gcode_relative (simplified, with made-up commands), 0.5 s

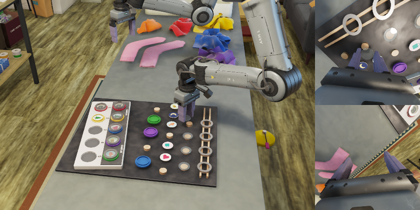R 490 -188 237, 0 0 -100, 57 82 0, 94. L 180 129 55, 0 0 -100, 60 80 0, 37. Base. Camera 120 1257 859, 13 -82 -56, -99 -15 -1

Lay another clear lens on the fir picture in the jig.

T2 G91 G1 X111.4 Y8.0 Z14.8 A0.0 B0.0 C0.0 S35.5
